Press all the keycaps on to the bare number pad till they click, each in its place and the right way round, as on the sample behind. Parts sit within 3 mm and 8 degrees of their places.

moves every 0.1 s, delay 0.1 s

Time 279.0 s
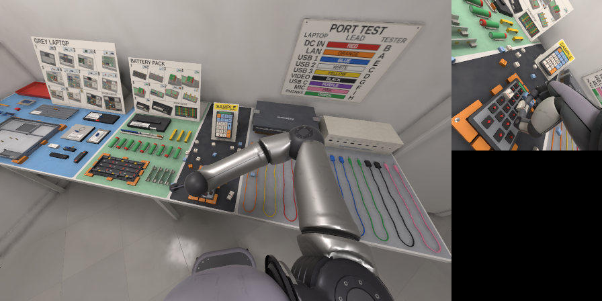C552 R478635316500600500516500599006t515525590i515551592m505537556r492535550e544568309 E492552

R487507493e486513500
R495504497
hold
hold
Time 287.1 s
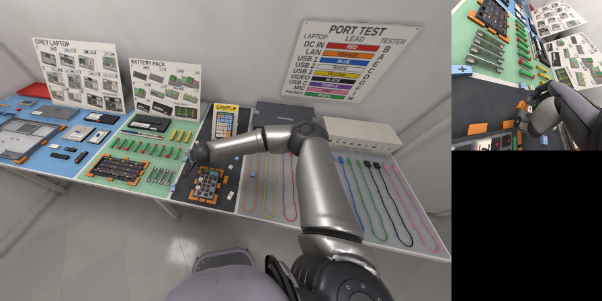C552 R465636337500600500432500573006t515525590i515551592m505537556r492535550e548563308 E492552

R516499489500466500500e506466493
R514500491500470500500
R513503493500474501500
R511507494500478501500
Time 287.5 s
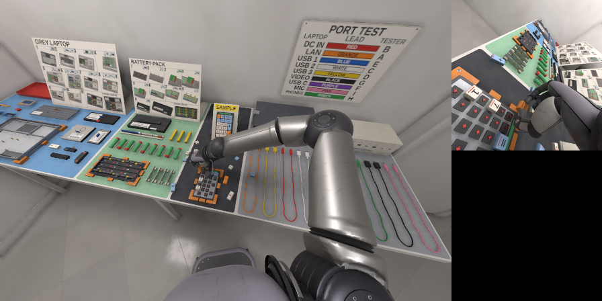C552 R472636333500600500407500538006t515525590i515551592m505537556r492535550e554554306 E492552

R507507495500486501500
R503504497500493500500
hold
hold
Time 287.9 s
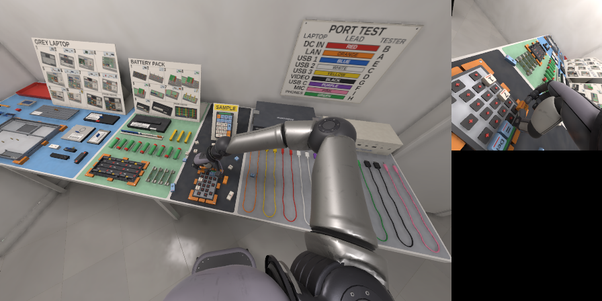C552 R474638332499600500402499522006t515525590i515551592m505537556r492535550e558558305 E492552

hold
R499503500500499499500
R499507499500498498500
R498508499
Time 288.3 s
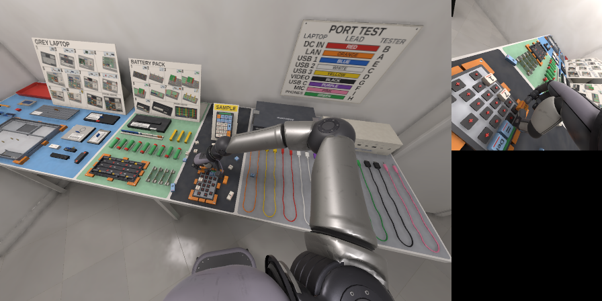C552 R474639332500600500402500521006t515525590i515551592m505537556r492535550e558558305 E492552

R499507499
R499505499
R500504499
hold
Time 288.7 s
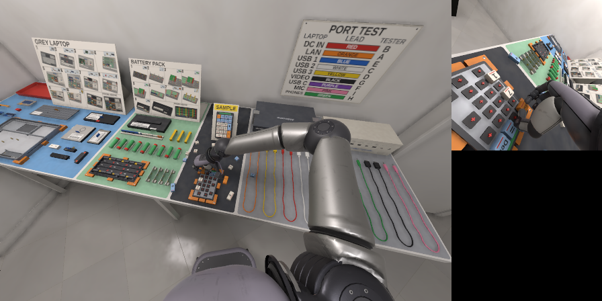C552 R474642332501600500402501520006t515525590i515551592m505537556r492535550e556560306 E492552

hold
hold
R499500499t500502499i501497498
Rt500501500i500499500
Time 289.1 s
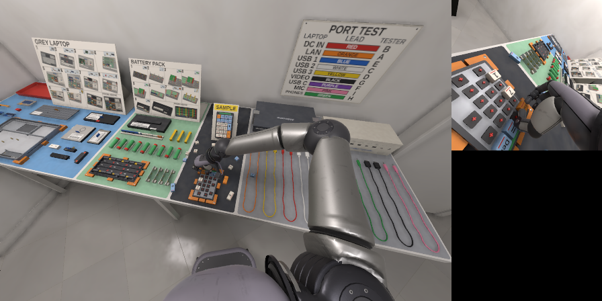C552 R474642332501600500402501520006t515525590i515551592m505537556r492535550e556560306 E492552

R499496500499500496500t500499500i500501500
R499491500498500492500t500497500i500502500
R505489501498500489500t500496501i500504500
R511491502498500488500t499496500i499507500m500500501r500500501
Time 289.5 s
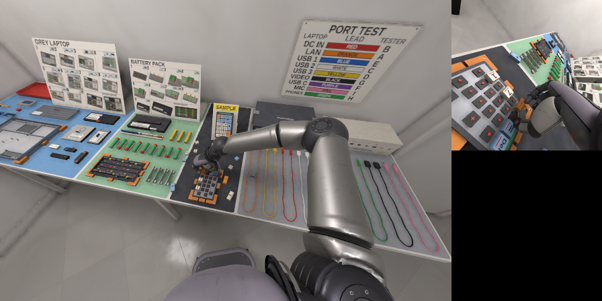C552 R474640332507600498402507520009t515523590i515552592m505537556r492535550e555559306 E492552

R511495502t500499500m500500504r500499503
R506497501499500496500i500503499m500500505r500499504
Ri500500499m500500504
Rm500500503r500500502
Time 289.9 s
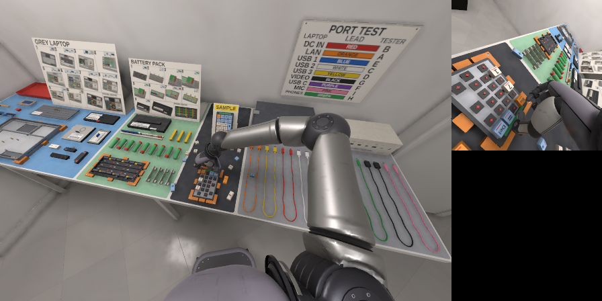C552 R478639333515599497403516520013t514521591i514558592m505536560r492534553e554556306 E492552

hold
R499500499r500500501
R500501496501502500500
R501502494501503500500
R501503495500503500500
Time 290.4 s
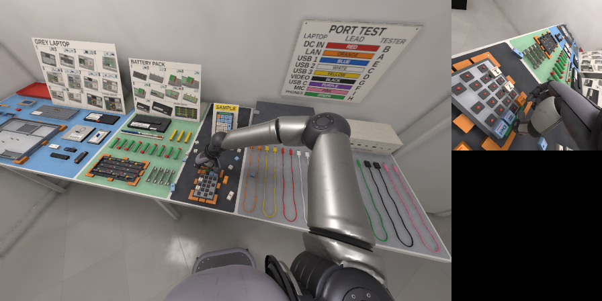C552 R478639332516599497404516521013t515521591i514558591m505536562r492534555e553555306 E492552

R500503497
hold
R500502499
R499501499501498500500
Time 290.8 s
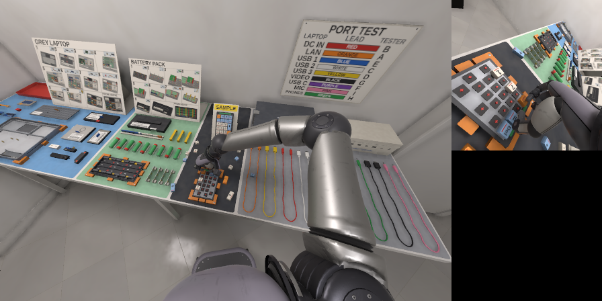C552 R478640331515599496404516523013t515521591i514558591m505536562r492534555e553555306 E492552

R499500499501496500500
R499500500500494500500
R500500500500494500500
R500498500
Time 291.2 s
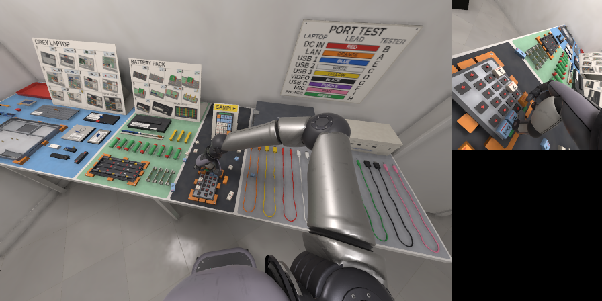C552 R478640332515599497403516518013t515521591i514557591m505536562r492534555e554556306 E492552

R499497500i500501501
R498496502500502500500
R497495503500504500500
R498496503
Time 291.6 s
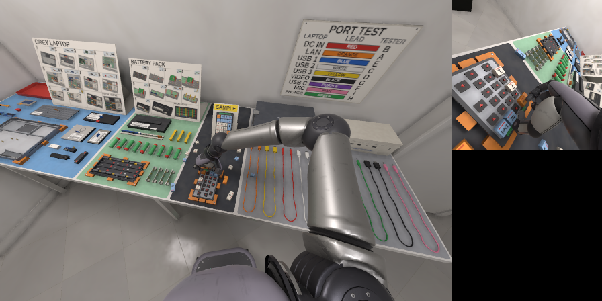C552 R478639332515599498403515518013t515521591i514558592m505536562r492534555e554556306 E492552

hold
hold
hold
R503500496
R505500494
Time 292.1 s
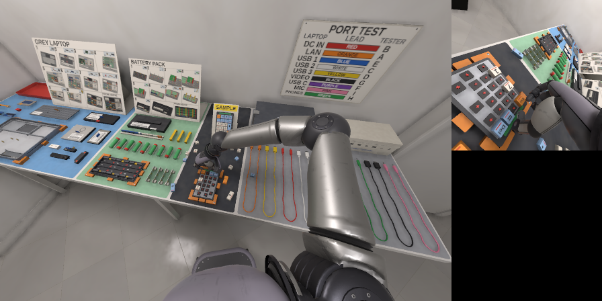C552 R478639333515599497403515520013t515521591i514558592m505536562r492534555e553556306 E492552

R505501494
R502503496
R500505498
R499506499500500499500
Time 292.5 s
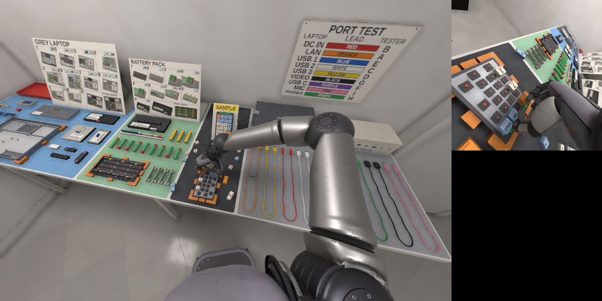C552 R479640331515599497403515520013t515521591i514558592m505536562r492534555e555555306 E492552

R500506500e500505501
R500507499
R501510499
R501512499
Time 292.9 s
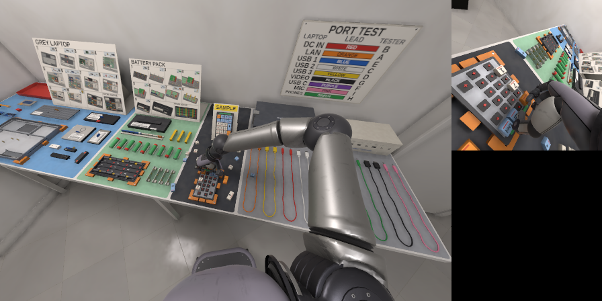C552 R479641332515599498403515520012t515521591i515557590m505536562r492534555e554556306 E492552

Ri499502502
hold
Ri499503504
Ri499504505
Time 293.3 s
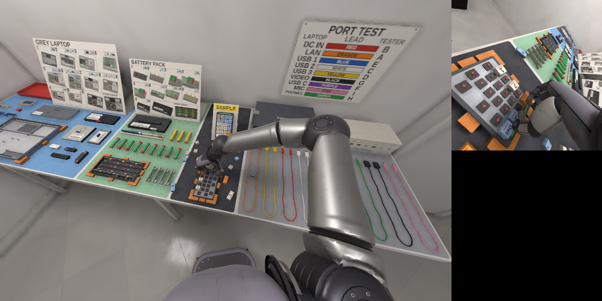C552 R479642332514599498403514520012t515521591i515555588m505536562r492534555e554557307 E492552

hold
R503508499499500498500t499499500i498506506
R503500499499500500500i498507506
R503491499500500502500t500499500i498507506
R503486499501500508500i498507505
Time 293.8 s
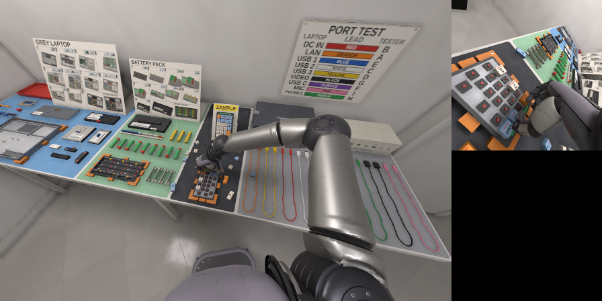C552 R479641332513599498403514520013t514521591i514557591m505536562r492534555e555557307 E492552

R502483501503501513500
R502486506502502511500i501498498
R504492515501505505500i501496496
R506498531500510501500i501496497e501507501
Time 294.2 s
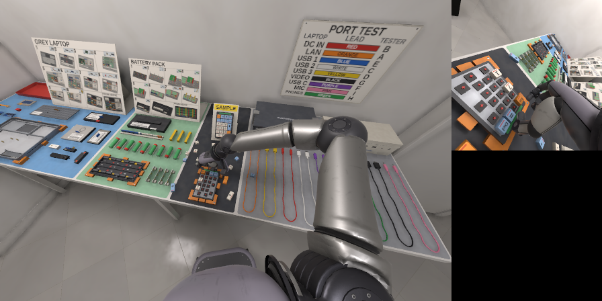C552 R480636332501600500402501521016t514520591i513563595m505536562r492534555e562556304 E492552

R508501545500515500500e496509503
R510508552500517500500e491512505
R511514552501517500500e487517507
R508518540501513500500e487516506
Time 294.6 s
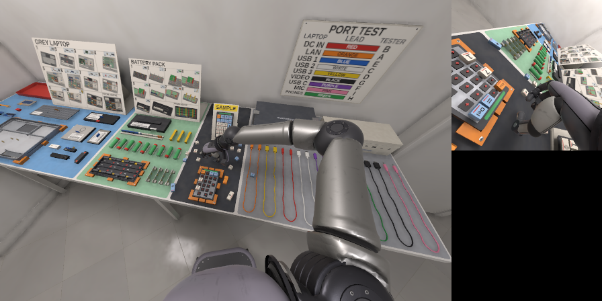C552 R483636346500600499407500536015t514520591i514559592m505536562r492534555e561560304 E492552

R505517527501509500500e489515505
R503515513
R501511505
R500507500
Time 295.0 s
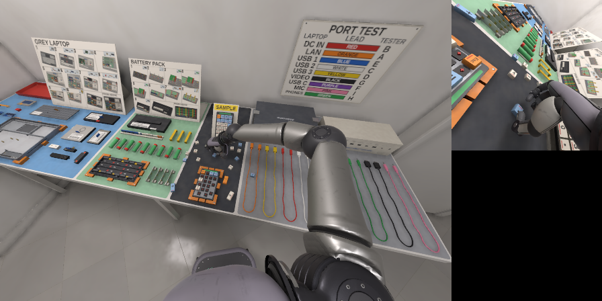C552 R485643358500600500412500548014t514520591i514559592m505536562r492534555e557565306 E492552

R499503499
hold
hold
R500503499t500503500i501495500
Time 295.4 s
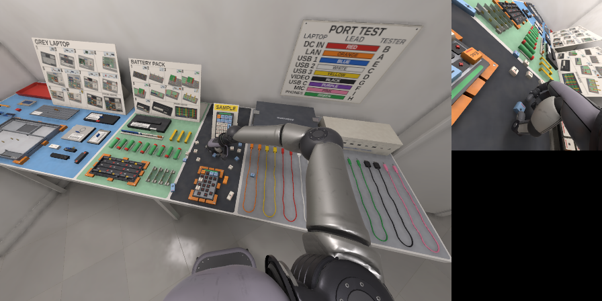C552 R485645358500600500412500548014t514520591i514559592m505536562r492534555e557567306 E492552

R500505498500501500500
R500506498t500503500i501494500
Rt500503500i500494500
Ri500494500
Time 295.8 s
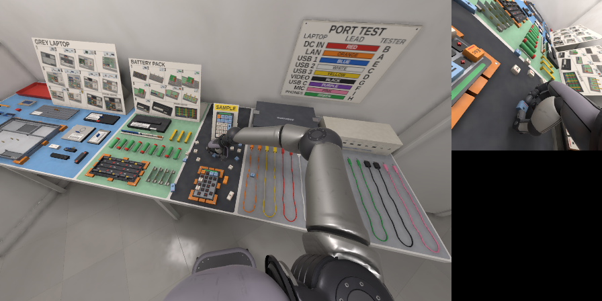C552 R485647358500600500413500549009t515523591i515553592m505536562r492534555e557567306 E492552

Rt500503500i501494500
Rt500500499i501498499
R499499499t500502498i501497497m500500498r500500498
R499494499m500500497
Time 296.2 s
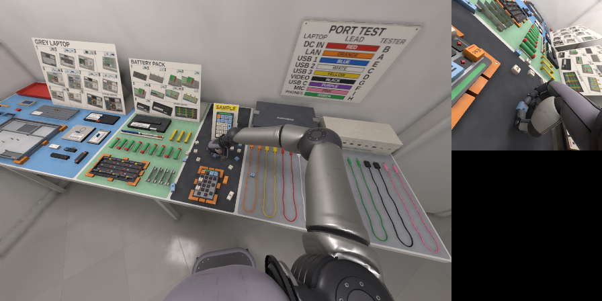C552 R485647358500600500413500549007t514523591i516550593m505536562r492534555e556567307 E492552

R499486499500498500500t500505498i500496498r500500497
R499476496500494500500t500504499m500500497
R499471491500487500500m500500497r500500498
R498475483500475499500i501495498r500501498
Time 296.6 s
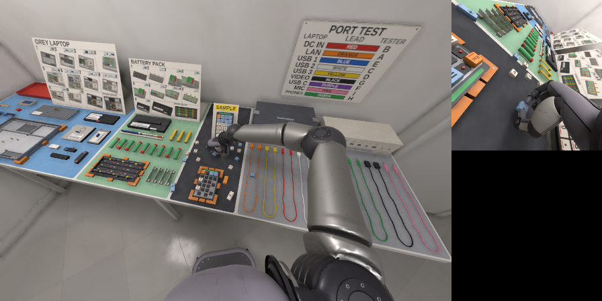C552 R485641357500600500411500545006t514524591i515550592m506537559r492534552e558566306 E492552

R497484476500463499500
R496492469499452500500
R496497465499446500500e493523502
R495499463499442501500m500501499r500501499e486520503
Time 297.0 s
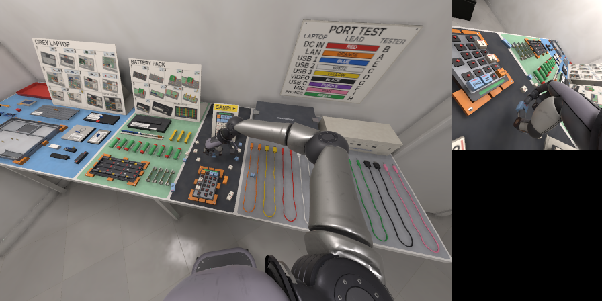C552 R484636349501600500400501499006t514524591i515550592m506536557r492535550e561569305 E492552

R495499462500441501500e478514506
R495499462499441500500e471509507
R495499462499442500500
R496500465499447500500
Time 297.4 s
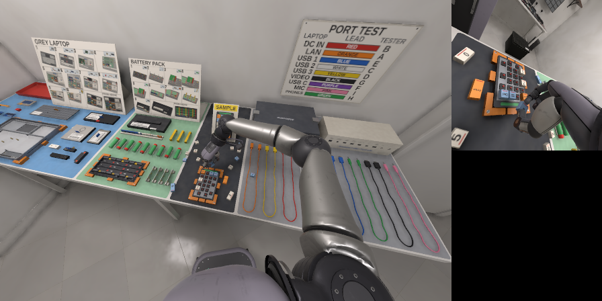C552 R483636335500600500427500432007t514524591i515550592m505537556r492536549e554574307 E492552

R496501470500454500500
R497505478500466499500
R498508485500478499500
R499507492500489499500
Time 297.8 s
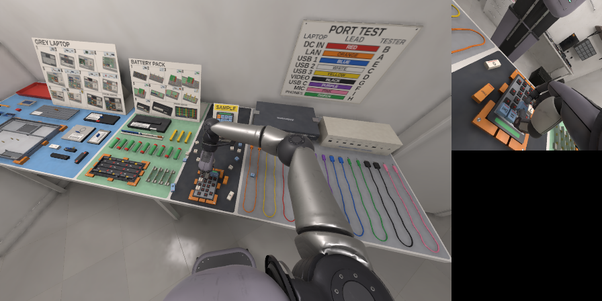C552 R482636326500600500468500405007t514524591i515550592m505537556r492536549e545575309 E492552

R500504497
hold
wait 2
R500502499500499500500
R501505499500497501500
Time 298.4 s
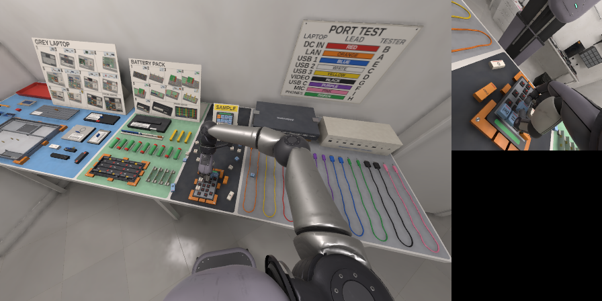C552 R482639324501600500478500403007t514524591i515550592m505537556r492536549e543575309 E492552

R501506499
R500506499
R499504499
R499503499
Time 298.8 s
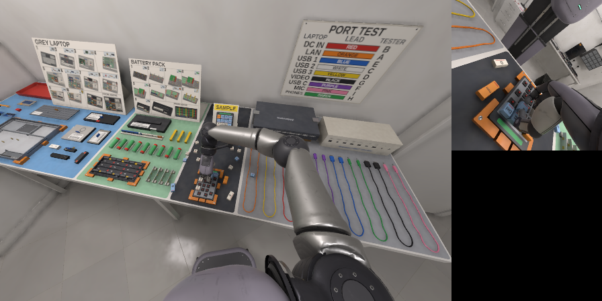C552 R482641324500600500480500402007t514524591i515550592m505537556r492536549e542576309 E492552

R500502499
R500501499
hold
hold
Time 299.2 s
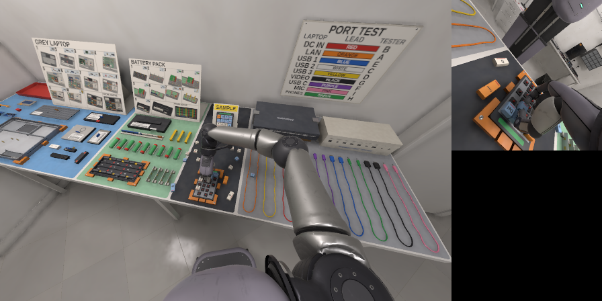C552 R482641324500600500480500402007t514524591i515550592m505537556r492536549e542577309 E492552

Rt500502499i500497499
R500498499501500500500t500500501i500499500
R499495498505500499500t500498500i500502500e505498500
R499492499509500498500t500497500i500503500
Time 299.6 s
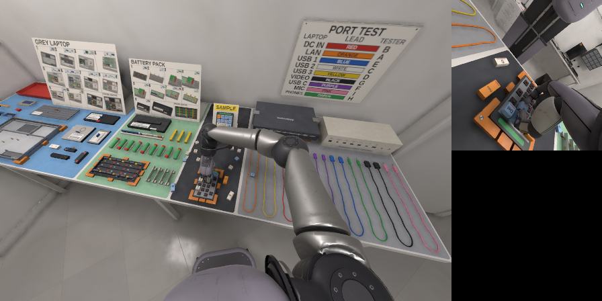C552 R483641324500600501480501402007t514524591i515550593m505537556r492536549e542577309 E492552

R497492505511500498500t500495501i500505500
R496494512511500498500t500496499i499507499m500500502r500499502
R496497511508500498500t500499499i499505499m500499504r500499504
Rt500501499m500499504r500499504
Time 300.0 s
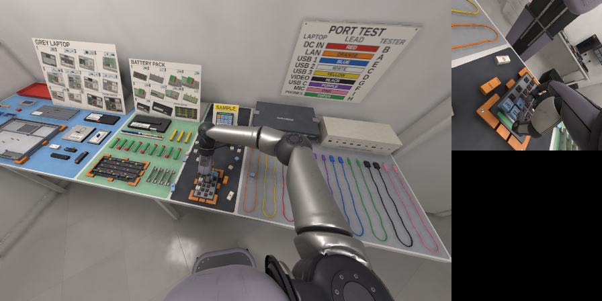C552 R482639327502599513481514403015t514519591i515556592m505537557r492535550e543574309 E492552

Rm500500504r500499504
Rt500501500
Rm500500502
R500499500
R502500502
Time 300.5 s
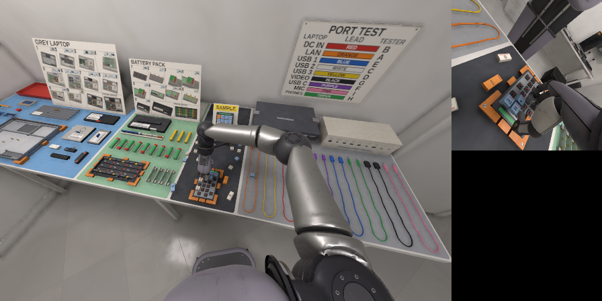C552 R481639328503599515481516403014t514521591i514558592m505537562r492534555e543573309 E492552

R505500504
R505502504
R502503502
R500505500
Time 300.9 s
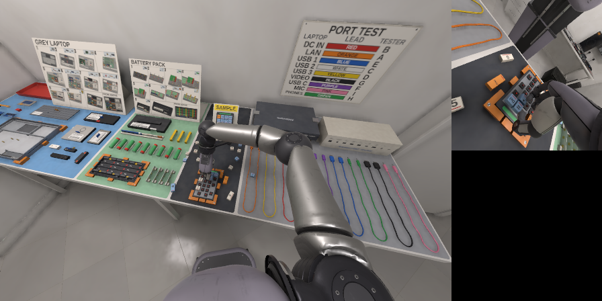C552 R483639330503599515481516403014t514521591i514558592m505537562r492534555e543573309 E492552

R499505499
R500506499
R500507499
R500510500
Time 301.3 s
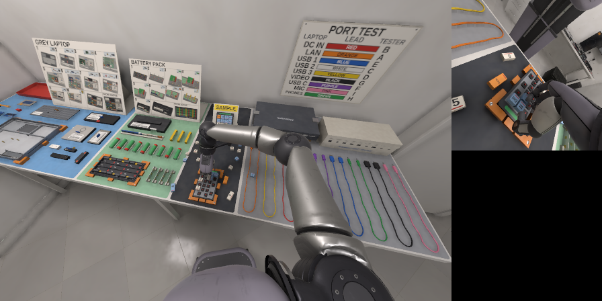C552 R483641330503599515481516403013t514521591i514557591m505537562r492534555e543574309 E492552

R500512500
Ri499502503
R501510501i499503504
Ri498505506
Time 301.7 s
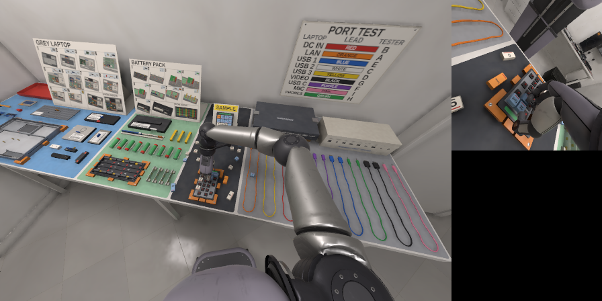C552 R482642330503599515481515403012t514521591i515555588m505537562r492534555e542575310 E492552

Ri498506506
Ri498507507
R501508502i498508507
R501500503499500500500i498509507
R501491503496500501500i498510507
R501485502491500502500i498510506
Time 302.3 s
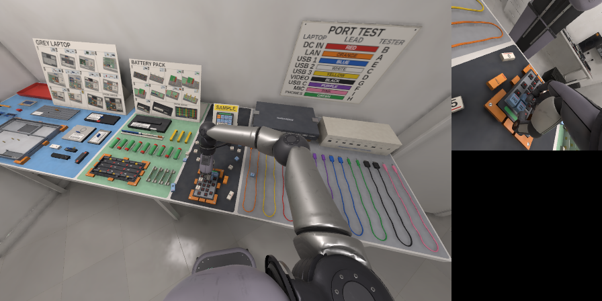C552 R483641330502599513480514403013t514521591i514557592m505537562r492534555e542575309 E492552

R501483502487501503500
R507487506490505502500i500498498
R517493513495511501500i501494496
R534498526499522500500i501494496e528503497
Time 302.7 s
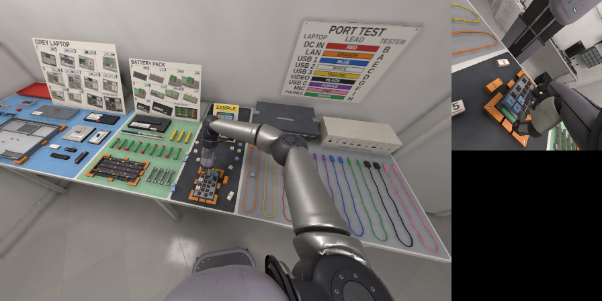C552 R484636330500600501478501402017t514521591i513564596m505537562r492534555e541575309 E492552

R549500537500531500500e537504495
R558507543500536500500e537508493
R557514543500535500500
R544518533500528500500
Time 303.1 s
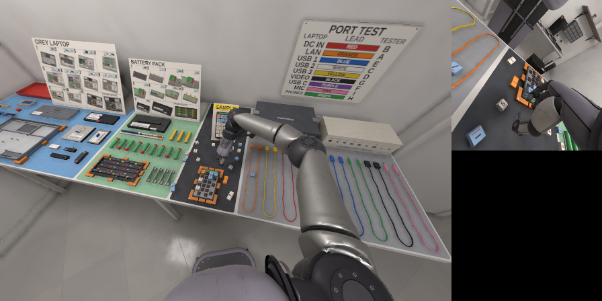C552 R502637344500600500442500418014t514521591i514558592m505537562r492534555e552576307 E492552

R528517522500519500500
R513515510
R504512503
R500507500
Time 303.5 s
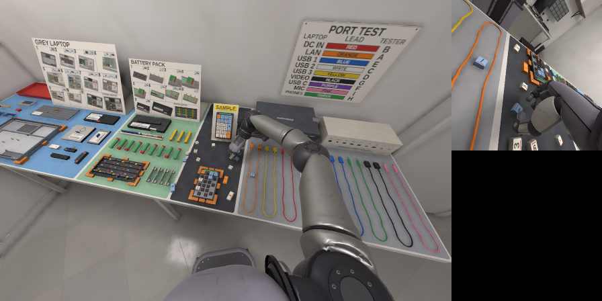C552 R512644352499600499426499433014t514521591i514558592m505537562r492534555e556580306 E492552

hold
hold
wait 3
R499502499501500499500t501502500i501495500
R499505499
